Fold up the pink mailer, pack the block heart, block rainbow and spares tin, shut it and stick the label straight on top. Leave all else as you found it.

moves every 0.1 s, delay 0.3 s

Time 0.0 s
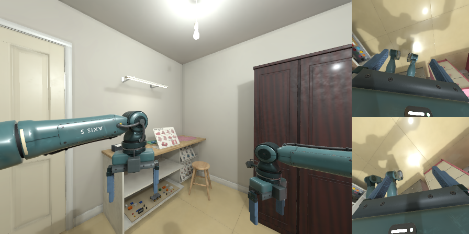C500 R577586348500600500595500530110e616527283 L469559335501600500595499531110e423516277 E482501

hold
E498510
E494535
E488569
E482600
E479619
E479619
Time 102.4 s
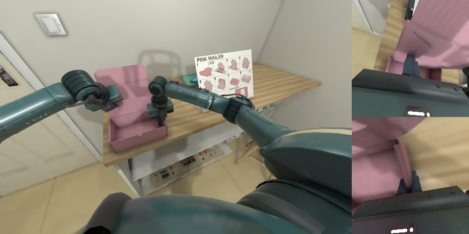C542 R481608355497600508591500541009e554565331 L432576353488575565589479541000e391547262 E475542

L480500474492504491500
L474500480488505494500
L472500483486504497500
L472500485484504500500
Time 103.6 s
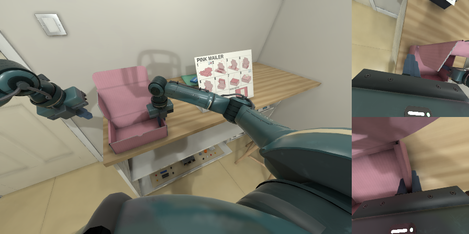C542 R481608355497600508591499542009e554565331 L416575333506589544588474540000e378546246 E475542

R500462499500500498500e494477507 L482510461495507497500
R500466499501500495500e491470508 L481509461494508497500
R500475499502500490500e485468507 L481509462494508498500
R501483499503500487500e481471505 L482509464495507498500
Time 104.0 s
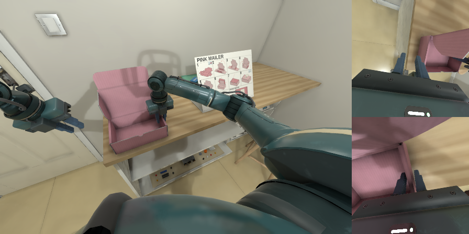C542 R481601355497600508591499542022e554562332 L409579319513592537590474534031e372547232 E475542

R500491499502501491500 L489506477
R500496499 L496502492498501499500
hold
hold
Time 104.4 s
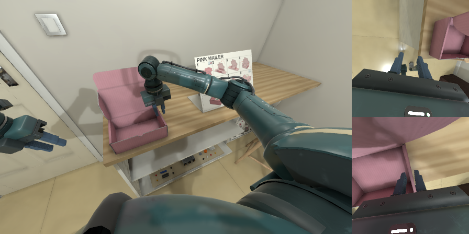C542 R481589355509599511590487542022e549550335 L402583302520594529593473526036e369547217 E475542

hold
Re502491501
R500501500e502480502 L500500500
Re503476501 Le500501500
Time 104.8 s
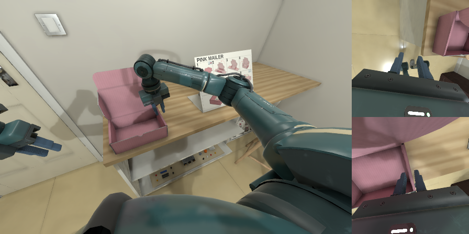C542 R481588355512599511590484541022e547548335 L401583300521594527593472525036e369547215 E475542

Re503477501 Le500500500
Re501479500
Re500485500
hold
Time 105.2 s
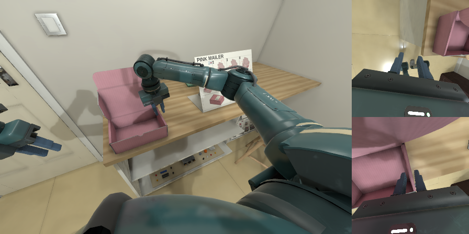C542 R481588355512599512590484541022e548542335 L401583300521594527593472525036e369547216 E475542

hold
hold
hold
R500502500500500500478
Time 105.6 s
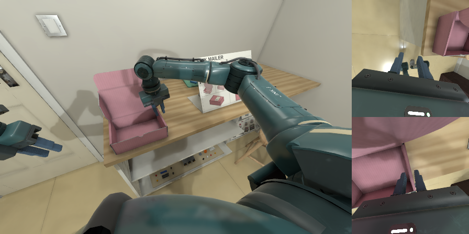C542 R481589355512599512590484541022e549537335 L401584300521594527593472525036e369548215 E475542

R500504499
R500505499
R500505499
R500508500
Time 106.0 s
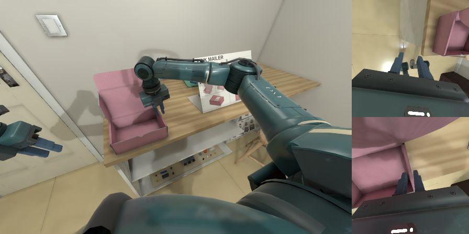C542 R481590355512599512590484541013e549537335 L401584300521594527593472525036e369548215 E475542

R500511500
R500513500
R500514500
R501514501
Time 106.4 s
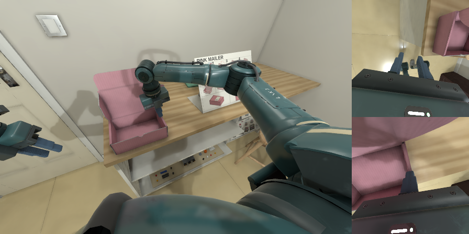C542 R481592354512599512590484542000e549539335 L401584300521594527593472525036e369548215 E475542

R501511501
R501499501
R504486500
R519480499500500503500
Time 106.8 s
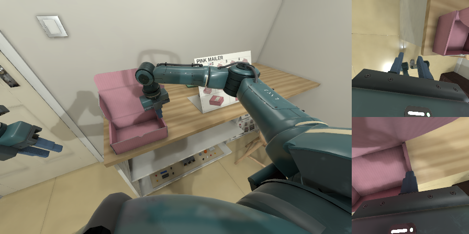C542 R481594355512599512590484541000e549540336 L401584300521594527593472525036e369548216 E475542

R535481498501500507500
R545486498501500508500e558497492
R547488498500500508500e561495486
R548489497500499508500
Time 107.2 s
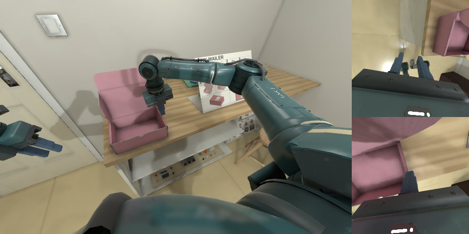C542 R486588354509599512590486541000e553538335 L401584300521594527593472525036e369548216 E475542

R546490497500499508500
R528493498
R510498499
hold
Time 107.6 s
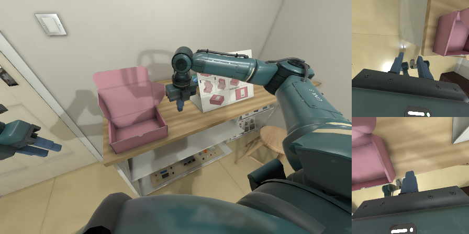C542 R504583353498599513591496542000e578536330 L401583300521594527593472525036e369547215 E475542

hold
R500500500e500499500 Le500497499
R500497500e500496500 L500497500e500494499
R500492500e500492500 L500492500e500490499
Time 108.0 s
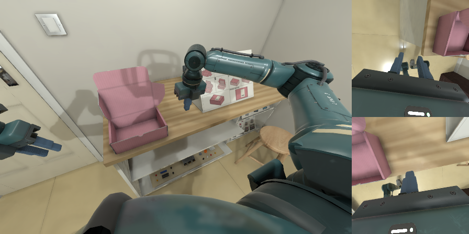C542 R511581353494599513591500542000e587536326 L401583300521594527593472525036e369547215 E475542

R500486500e500486500 L500486500e500486500
R500480500e500481500 L500480500e500482500
R500475500e500478500 L500475500e500478500
R500472500e500476500 L500472500e500476500
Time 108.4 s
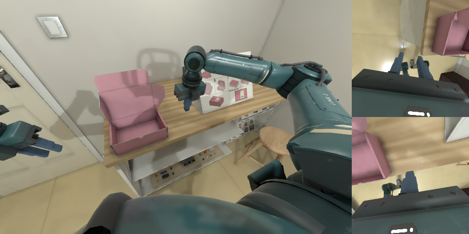C542 R511582353495599512591500542000e586538326 L401584300521594527593472525036e369548215 E475542

R500474500e500476500 L500474500e500476500
R499477500e500476500 L500477500e500477500
R500479500e500478500 L500479500e500478500
R500478500e501478500 L500479500e500478500
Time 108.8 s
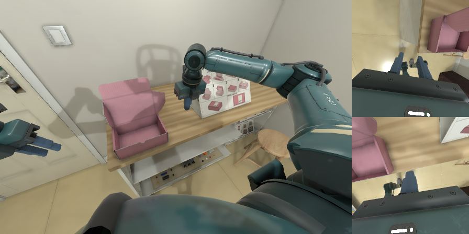C542 R511581353495599512591500542000e586537326 L401583300521594527593472525036e369547216 E475542

R500477500e501478500 L500477500e500477500
R500477500e500477500 L500477500e500477500
R500478500e501478500 L500478500e500477499
R500479500e501478500 L500479500e500478499
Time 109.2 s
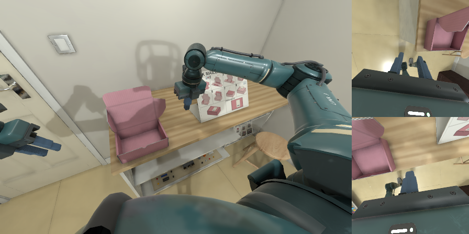C542 R511580353495599512591500542000e586538326 L401583300521594527593472525036e369549216 E475542

R500477500e501477500 L500477500e500477500
R500476500e500476500 L500476500e500477500
R500477500e500476500 L500477500e500477500
R500479500e501477500 L500479500e500477499
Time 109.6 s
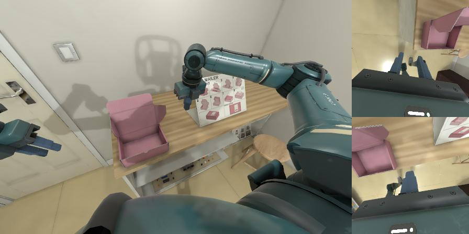C542 R511581353495599513591500542000e586538326 L401583300521594527593472525036e369549216 E475542

R500482500e501479500 L500482500e500478499
R500488500e501484500 L500488500e500483499
R500494500 L500494500
hold
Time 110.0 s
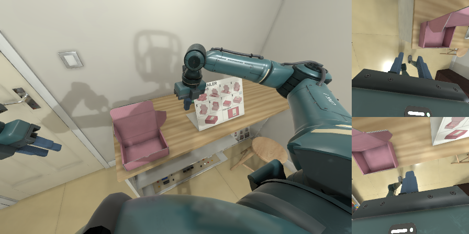C542 R511581353495599513591500542000e586537326 L401583300521594527593472525036e369547216 E475542

hold
hold
hold
hold
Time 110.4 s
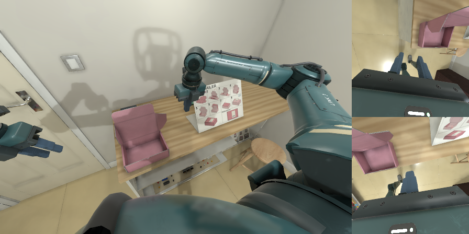C542 R511583353495599512591500542000e586537326 L401585300521594527593472525036e369548215 E475542

B500499501
B500497503
B500494506
B500490510
B499487513
B499484516
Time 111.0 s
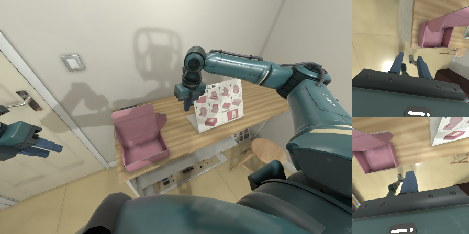C542 R511582353495599513591500542000e586537326 L401584300521594527593472525036e369548215 E475542

B500482519
B500479522
B500477525
B499474527
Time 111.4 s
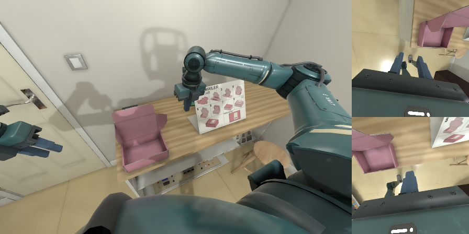C542 R511582353495599513591500542000e586537326 L401584300521594527593472525036e369548215 E475542

B499471529
B500469531
B500468534
B500466536
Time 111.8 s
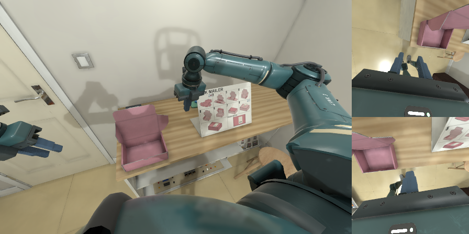C542 R511582353495599512591500542000e586537328 L401584300521594527593472525036e371548214 E475542

B500465537
B500463538
B500461540
B500461541
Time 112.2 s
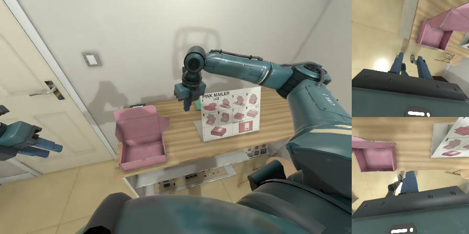C542 R511582353495599512591500542000e586537326 L401584300521594527593472525036e369548215 E475542

B500460542
B500459542
B500459542
B500459542
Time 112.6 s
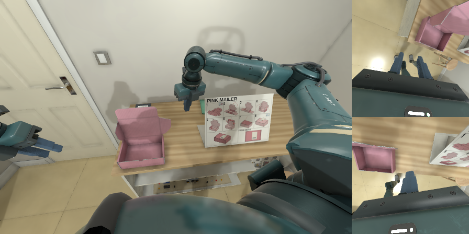C542 R511582353495599512591500542000e586537326 L401584300521594527593472525036e369548215 E475542

B499460542
B499460542
B500461541
B500462539
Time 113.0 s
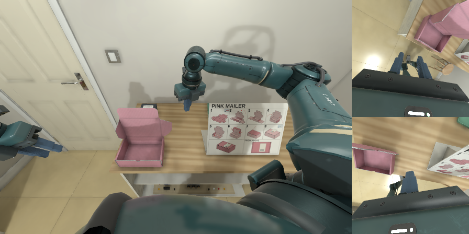C542 R511582353495599512591500542000e586537326 L401584300521594527593472525036e369548215 E475542

B500463538
B500464537
B500466536
B500468534
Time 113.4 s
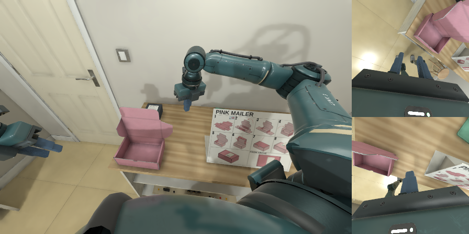C542 R511582353495599512591500542000e586537326 L401584300521594527593472525036e369548215 E475542

B500469532
B499472529
B499474527
B499476525
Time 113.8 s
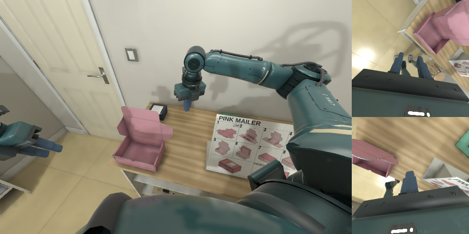C542 R511582353495599512591500542000e586537326 L401584300521594527593472525036e369548215 E475542

B500478522
B500482519
B500485516
B500488513
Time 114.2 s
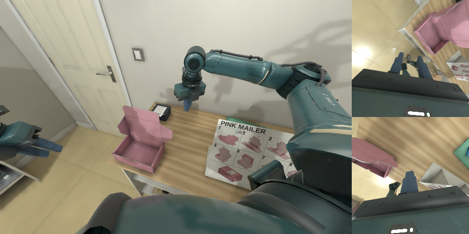C542 R511582353495599513591500542000e586537327 L401584300521594527593472525036e370548215 E475542

B500490510
B499493507
B499496504
hold
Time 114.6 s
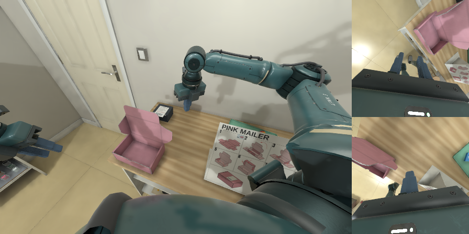C542 R511582353495599512591500542000e586537327 L401584300521594527593472525036e370548215 E475542

hold
hold
hold
hold
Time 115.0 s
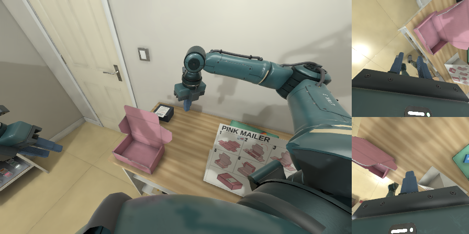C542 R511582353495599512591500542000e586537326 L401584300521594527593472525036e369548215 E475542

R520507503500500500540
R541515507500500500540
R555520509499501500540
R558521509499502500540
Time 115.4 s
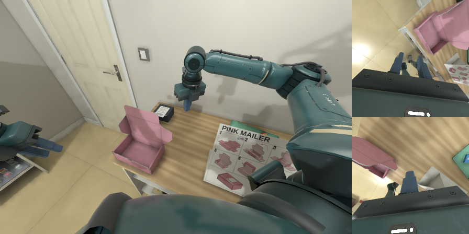C542 R512582353494599513591500542000e586537326 L401584300521594527593472525036e369548215 E475542

R559521508499502500540
R560521508499503499537
R560521508498503499500
R560521508498503499500
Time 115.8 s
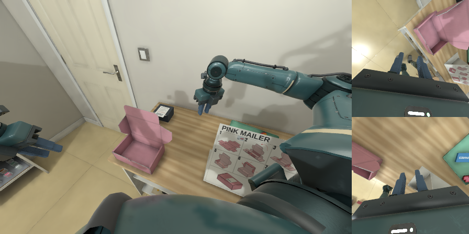C542 R531590356495599512591500541026e601540316 L401584300521594527593472525036e369548215 E475542

R560522508499503500500
R559523507499503500500
R559526505499503499500
R558528503499503499500
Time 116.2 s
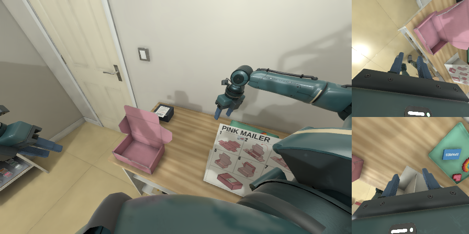C542 R560600360496600509593500537063e613541302 L401584300521594527593472525036e369548215 E475542

R558530500499503499500
R556531497498503500500
R554533494
R553534491499502499500
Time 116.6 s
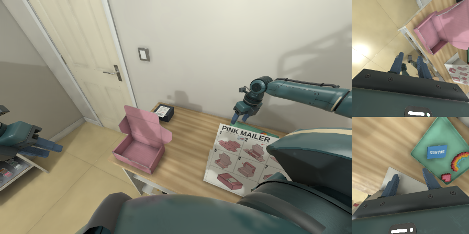C542 R583610362497600508594500534063e619540292 L401584300521594527593472525036e369548215 E475542

R552536486499503499500
R549536483499503499500e502503496
R547535481499503499500
R543532481
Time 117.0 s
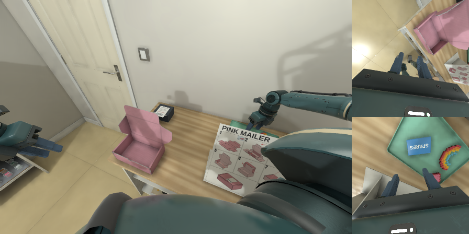C542 R609625359498600505595500530063e621539289 L401584300521594527593472525036e369548215 E475542

R542532481500501500500
R538530484500501500500
R524519491
hold
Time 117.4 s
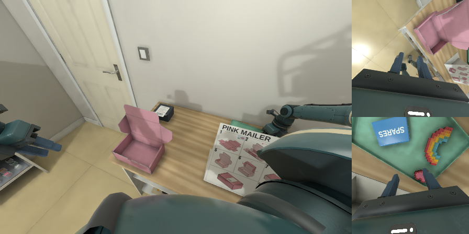C542 R628639351499600504596500527063e621539288 L401583300521594527593472525036e369547215 E475542

hold
hold
R500500500
hold
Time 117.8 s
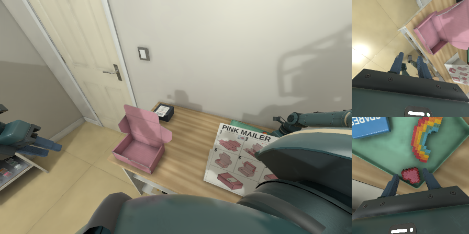C542 R637646347498600503596501526063e620542291 L401583300521594527593472525036e369547215 E475542

R500502499500499500500
R500507496500498500500
R500510496500498500500
R500511498
R499512499
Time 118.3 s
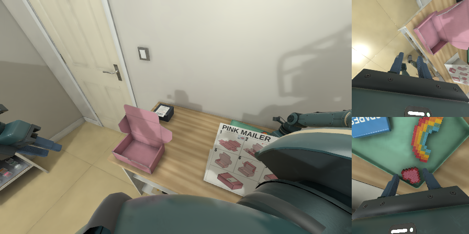C542 R637646347499600504596500527063e620542291 L401583300521594527593472525036e369547216 E475542

R499517500
R500515500
R500508500
hold
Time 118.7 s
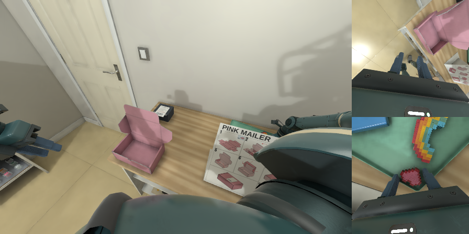C542 R637650346499600503596500529063e619543293 L401583300521594527593472525036e369547215 E475542

R500501500
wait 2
R500501500500500500496
hold
R500501500500500500496
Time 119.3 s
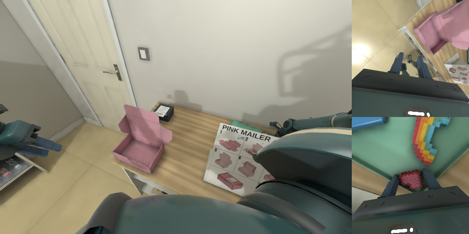C542 R637654346499600504596500529062e617546295 L401583300521594527593472525036e369547216 E475542

R500501500500500500496
R499501500500500500496
R499501500500500501496
hold
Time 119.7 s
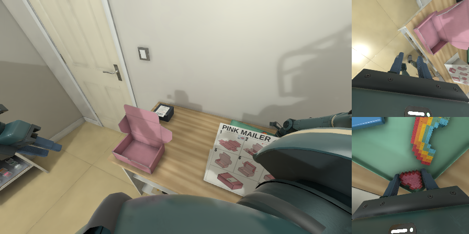C542 R637654346499600504596499529055e617546295 L401583300521594527593472525036e369547216 E475542

R500501500500500500496
R499501500500500500505
hold
hold
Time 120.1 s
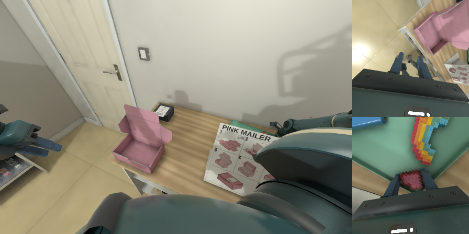C542 R637654346499600504596500529054e618546295 L401583300521594527593472525036e369547216 E475542

R497479501
R491460503
R479455509500500500500
R465464515
R457468520
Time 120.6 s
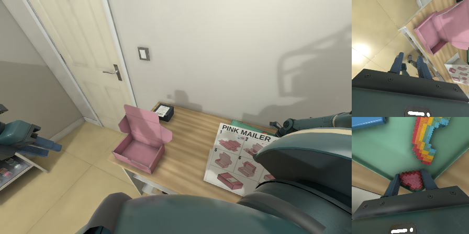C542 R636652346499600504596500529053e618544293 L401583300521594527593472525036e369547215 E475542

R454468521499501500500
R452466520499502500500
R449465520500502500500
R447466518500502500500
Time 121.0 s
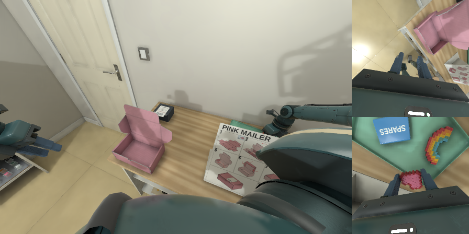C542 R623635352499600504596500529053e622538287 L401583300521594527593472525036e369547215 E475542

R444467516500503500500
R443469512500503500500
R441470509500502500500
R439472504499502501500
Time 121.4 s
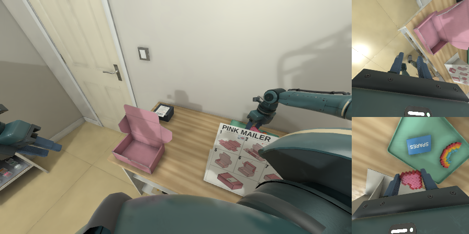C542 R601620360499600504597500525053e620539290 L401583300521594527593472525036e369547216 E475542

R439475500499503501500
R438477495500503500500e484504525
R438479490500503500500e481501526
R438480485500503500500
